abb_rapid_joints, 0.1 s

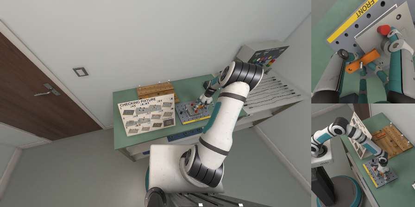R joints 25 45 96 -2 40 -38, 565 -241 70, -3 -2 -100, 97 25 -3, 27, tips 0 -24 146, 89 -29 145, 13 16 145, -12 16 145, -100 -32 140. Torso joints 774. Base. Camera 16 186 861, 59 0 -81, 0 -100 0
MoveAbsJ [24.9,45.1,96.0,-2.3,39.7,-37.8], vmax, fine, tool0;
g_MoveTo 27.3;
Set_thumb [0.0,-23.9,146.1];
Set_index [89.0,-29.2,145.0];
Set_middle [12.6,16.3,145.0];
Set_ring [-12.1,16.5,145.0];
Set_little [-100.0,-32.4,139.9];
Set_torso [773.9];
Set_base [0.0,0.0,0.0];

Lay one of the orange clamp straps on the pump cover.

g_MoveTo 29.1;
Set_thumb [0.0,-23.9,147.1];
Set_index [89.5,-28.9,145.3];
Set_middle [13.4,17.2,146.1];
Set_ring [-13.4,17.9,144.9];
Set_little [-99.8,-32.3,140.4];
